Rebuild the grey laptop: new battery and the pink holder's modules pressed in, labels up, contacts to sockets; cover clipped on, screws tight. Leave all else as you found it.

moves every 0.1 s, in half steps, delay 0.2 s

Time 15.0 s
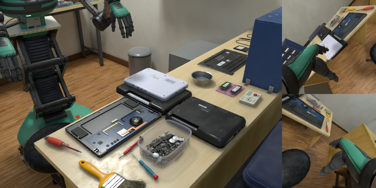C531 R374607472499600500554501416096t515488623i521606624m504606625r487607622l472604602e293596527 L472592544500600501446499584096t515512623i521394624m504394625r487393622l472396602e441598626

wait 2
Li501500500r500511501l500502501
Li502500500m501500500r500542494l502524507
Li502500500m502500500r502563467l506554496
Lr503549448l507560468
Ll505536455
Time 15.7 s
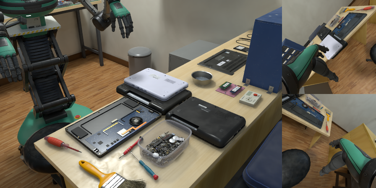C531 R374607472499600500554501416096t515488623i521606624m504606625r487607622l472604602e293596527 L472592544500600501446499584096t515512623i523395624m505394625r487425619l473413608e441598626

Ll501509466
Ll500499485
Li500502501r500499495l500499494
R494498501 L502502520500504500500t500494501i500509501m500506500
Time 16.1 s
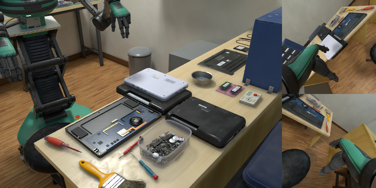C531 R374607472499600500554501416096t515488623i521606624m504606625r487607622l472604602e293596527 L472592544500600501446500584096t515512623i523394624m506394625r490461571l479462563e441598626

R484498500500502500500 L507506549500510500500t500489501i500514501m500512500
R473496499500504500500 L511512578500516500500t500488501i501512500m500512500
R464494500500504500500 L513514598500520500500t500488500i501510500m500512500
R456492498500504500500 L515516609500522500500t500489500i500504500m500511500
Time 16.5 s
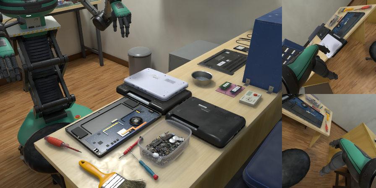C531 R372607472499600501553501415096t515488623i521606624m504606625r487607622l472604602e292596527 L473593551500600501450500587084t515504624i523407626m506403625r490460566l479461559e441599630

R450494498500506500500 L514516614500522500500t500494500i500504500m500505500
R448494497500506500500 L514516614500524500500t500499500i500499500
R448494497500506500500 L515518612502524501500t500489500i500506500m500505500r500500499l500500499
R448494497500506500500 L515518612503524500500t500498500i500502500m500503500r499500500l501500500e468496575
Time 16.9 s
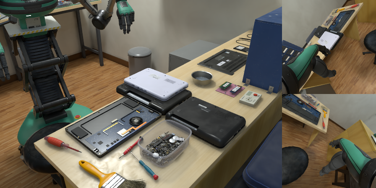C531 R363606471500600500550501413096t515488623i521606624m504606625r487607622l472604602e286596528 L475596573501600500465501594064t515492624i524414626m506414625r490460566l479461559e436602648

R448494497500506500500 L514518614503524500500t500489499i499505499m500506499r500500499e471488577
R448494497500506500500 L514516614502522501500t500503500i500499500m500499500r500500501l500500501e470480579
R447494499500506500500 L514516614502522501500t500504500i500499500e473474578
R447494496500506500500 L514514614500524500500e474470574
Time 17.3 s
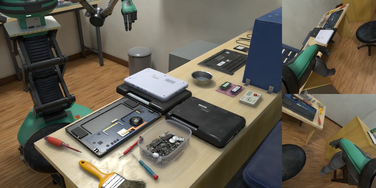C531 R352605471500600500546500411096t515488623i521606624m504606625r487607622l472604602e277596531 L479599596501600500482500598051t515484624i523418625m506419625r490460566l479461559e428602663

R448496497502506501500 L514516614500524500500e473466568
R448492497500506503500 L515516612502524501500e476458565
R448492497500506500500 L513516611502524501500e481456559
R448494497500506500500 L512514612502524501500e482450560
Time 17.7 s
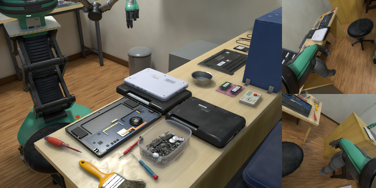C531 R340604470500600500542500409096t515488623i521606624m504606625r487607622l472604602e270595535 L482602620501600499499501600059t515490624i524416625m506416625r490460567l478461560e422596679

R448496497500506500500 L512514612503524500500e485444557
R448494497500508500500 L513512611501524498500e488442550
R448494497502508501500 L512514610500522500500e495448537
R448494497502506501500 L512514610502522501500e500448531
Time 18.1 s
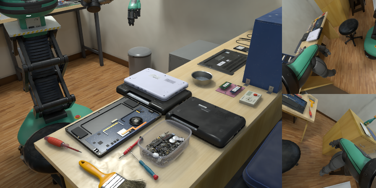C531 R329602469501600500538500407096t515488623i521606624m504606625r487607622l472604602e263594539 L485605643501600500516500599059t515490624i524416625m506416625r490460567l478461560e418586691

R448494497499506502500 L513514608503524500500e508450525
R453494498499506502500 L513514608501524498500e514462514
R458496497 L512516610500524500500e522472505
R467496496500504500500 L510514596502520501500e524474502
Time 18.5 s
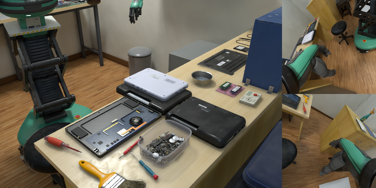C531 R318601469500600500533500406096t515488623i521606624m504606625r487607622l472604602e258594544 L488608666500600499533500594059t515490624i524416625m506416625r490460567l478461560e418575698

R476498498 L508512576502516501500
R486498499 L505508548503512500500
R493500499
L499500504
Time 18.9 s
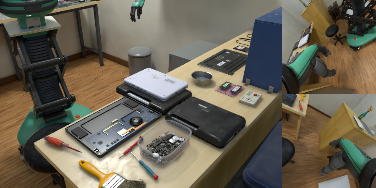C531 R312600469500600500531499405096t515488623i521606624m504606625r487607622l472604602e256594547 L491611685500600498545501589059t515490624i524416625m506416625r490460567l478461560e423570699

hold
L500500500
B500502499
B501508498
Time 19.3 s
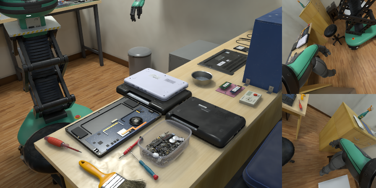C531 R312601469500600500531500405096t515488623i521606624m504606625r487607622l472604602e256594547 L491611686500600500546500589059t515490624i524416625m506416625r490460567l478461560e423569699

B502517496
B502525494
B503533491
B504540489
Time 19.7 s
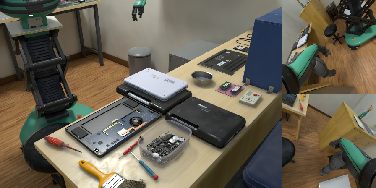C531 R314601471501600500530500405096t515488623i521606624m504606625r487607622l472604602e259594549 L495610687501600500547500588059t515490624i524416625m506416625r490460567l478461560e427569700

B505546488
B505551487
B506555485
B506558484
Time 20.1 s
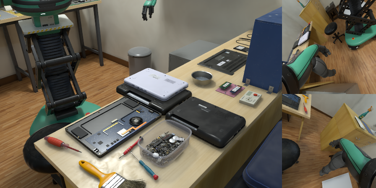C531 R325601480500600500527500404096t515488623i521606624m504606625r487607622l472604602e271594559 L513611690500600500550500587059t515490624i524416625m506416625r490460567l478461560e444569704

B506560485
B506560485
B506559485
B506556485
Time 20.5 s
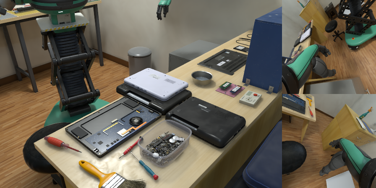C531 R342600492500600500523500403096t515488623i521606624m504606625r487607622l472604602e290594573 L539611693500600500554500584059t515490624i524416625m506416625r490460567l478461560e469569711

B506553486
B505548487
B504542489
B504535491
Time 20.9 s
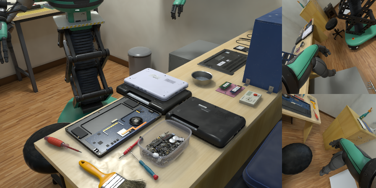C531 R358600502500600500518500402096t515488623i521606624m504606625r487607622l472604602e310594586 L563611695500600500557500582059t515490624i524416625m506416625r490460567l478461560e495569715

R496500499 B503528493
L497496497 B502520495
B501511497
B501505498
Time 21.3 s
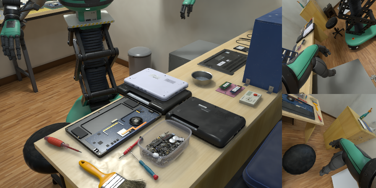C531 R367600508500600500516500401096t515488623i521606624m504606625r487607622l472604602e323594593 L578611696500600500559500580059t515490624i524416625m506416625r490460567l478461560e512569718

B505505497
B512510494
B519515491
B526521487
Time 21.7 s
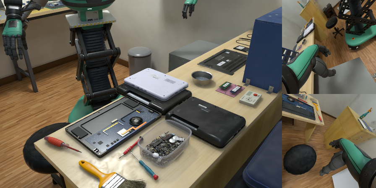C531 R368600508500600499515499401096t515488623i521606624m504606625r487607622l472604602e326594595 L580610694501600500560500580059t515490624i524416625m506416625r490460567l478461560e516569717

B532526484
B537531482
B541534480
B545536478
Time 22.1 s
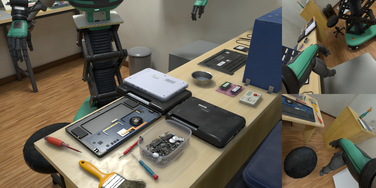C531 R377600503500600500511500401096t515488623i521606624m504606625r487607622l472604602e336594592 L596611680500600500563500577059t515490624i524416625m506416625r490460567l478461560e530569708

B547538477
B549540476
B549541476
B549540476
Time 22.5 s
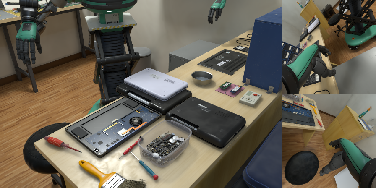C531 R389600495500600500504500400096t515488623i521606624m504606625r487607622l472604602e354594586 L620611657500600500568500573059t515490624i524416625m506416625r490460567l478461560e555569690

B547538477
B544536479
B539533481
B535529483
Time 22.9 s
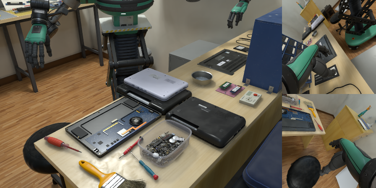C531 R402600485500600500498500400096t515488623i521606624m504606625r487607622l472604602e373594578 L643611631500600500573500568059t515490624i524416625m506416625r490460567l478461560e580569668

B530524485
B523520488
B516514491
B510508495
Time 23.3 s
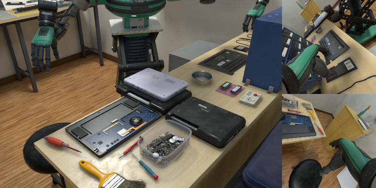C531 R410600477500600500493500400096t515488623i521606624m504606625r487607622l472604602e387594572 L658611612500600500576500565059t515490624i524416625m506416625r490460567l478461560e598569650

hold
hold
hold
hold
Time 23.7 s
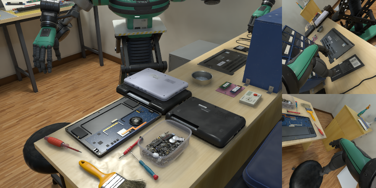C531 R412600475500600500491500400096t515488623i521606624m504606625r487607622l472604602e391594570 L662611607500600500577500564059t515490624i524416625m506416625r490460567l478461560e604569644

hold
hold
hold
hold
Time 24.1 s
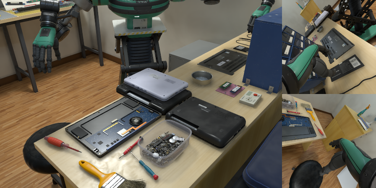C531 R412600476500600500491500400096t515488623i521606624m504606625r487607622l472604602e391594570 L661611607500600500577500564059t515490624i524416625m506416625r490460567l478461560e604569645

L502520501
L503544503
L506566505
L509578505500498500500
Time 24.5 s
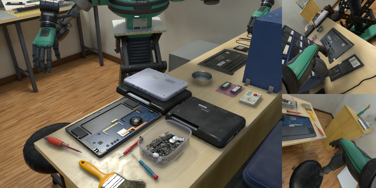C531 R412600476500600500491500400096t515488623i521606624m504606625r487607622l472604602e391594570 L661614607500600500577500564059t515490624i524416625m506416625r490460567l478461560e604569644

L507582503
L505580504
L505566504500500500500
L503546503
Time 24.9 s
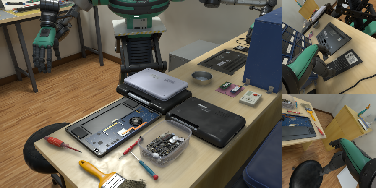C531 R412600476500600500491500400096t515488623i521606624m504606625r487607622l472604602e391594570 L663630609500600500576500564059t515490624i524416625m506416625r490460567l478461560e605573641

L502524501
hold
hold
hold
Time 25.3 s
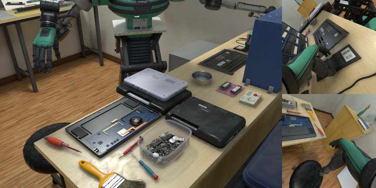C531 R412600476500600500491500400096t515488623i521606624m504606625r487607622l472604602e391594570 L664639609500600500576500564059t515490624i524416625m506416625r490460567l478461560e606575638

L502504501
L503506503500498500500
hold
hold
L500500500
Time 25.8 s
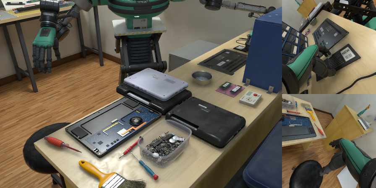C531 R412600476500600500491500400096t515488623i521606624m504606625r487607622l472604602e391594570 L664639610500600500576500565059t515490624i524416625m506416625r490460567l478461560e606576637

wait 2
L501504498
L501508496500502500500
L500508497
L501506498
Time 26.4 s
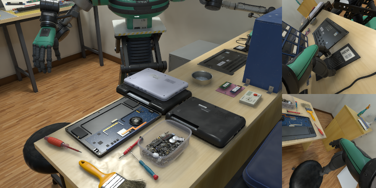C531 R412600476500600500491500400096t515488623i521606624m504606625r487607622l472604602e391594570 L664640610500600500576500565059t515490624i524416625m506416625r490460567l478461560e606576637

hold
L500504500
Lt499500500
hold
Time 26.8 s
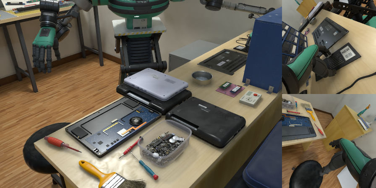C531 R412600476500600500491500400096t515488623i521606624m504606625r487607622l472604602e391594570 L665641609501600500576499564060t516491624i524416625m506416625r490460567l478461560e607576636

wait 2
L499504502500500500500t498499500
L499504502501500498500
hold
L500502500
hold
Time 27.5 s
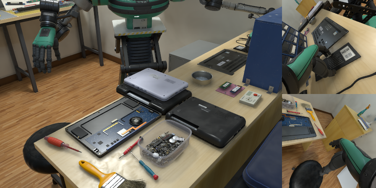C531 R412600476500600500491500400096t515488623i521606624m504606625r487607622l472604602e391594570 L664641609501600501576498565060t515490624i524416625m506416625r490460567l478461560e606576637

hold
L500504500t499499501
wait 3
Lt499500500i500501500m500501500
L500504500501500498500t500493499i500504500m500504499r500500498l500500499
Lt500491499i500505500m500505499r500500497l501500497
Lt500495500i500503500m500503500r500500497
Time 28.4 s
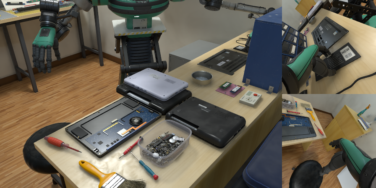C531 R412600476500600500491500400096t515488623i521606624m504606625r487607622l472604602e391594570 L664641609502600501576498565059t515490625i524416625m506416625r490460567l478461560e606576637

Lt500494500i500505500m500505500r500500497l501500497
Lr500500497
Li500505500l500499498
Lt500495500m500503500r500499498l500499498
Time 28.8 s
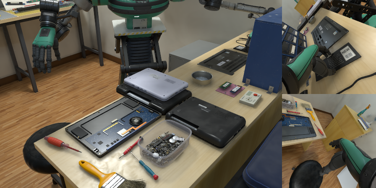C531 R412600476500600500491500400096t515488623i521606624m504606625r487607622l472604602e391594570 L664641609503600502576497564054t515487625i524418625m506419625r490460563l479461557e605576638

Lt500497500i499503500
Lt500498500m500502500
Li500502500r500499501l500500501
Lt500493499i500504499m500504499l500500502
Li500505499r500500501
L500504503m500504500
Lt500492499i500504500m500504500
Lt500491499i499505500m500505500
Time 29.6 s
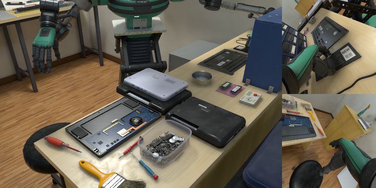C531 R412600476500600500491500400096t515488623i521606624m504606625r487607622l472604602e391594570 L664641609503600501576497564052t515487624i524420625m506420624r490459561l478460556e605576638

Lt501490499r500500499l500500499
Lt501488499i500505500m500506499
hold
Lt501486499i500505500m500507499r499499499l501500499
Lt501485498i499506499r499499498
Lt501483497m500508498l500499499
L502502501
L502496501t501481497i499508499m500509498r500499499l500500499
L502488501
L502482501t502479497i499509499m500511498r500499498l501500499
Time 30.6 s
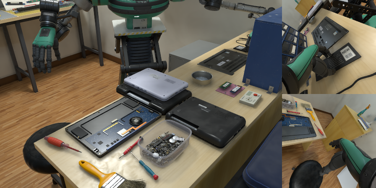C531 R412600476500600500491500400096t515488623i521606624m504606625r487607622l472604602e391594570 L664640609502600501576497565051t515487624i523422625m506420625r490458559l478459554e606576638

L499478502t502478496i500510499l501499499
L499472502t502477496m500512497l500499499
L500474500t503476496i499511499m500513497r500500499l500499499
hold
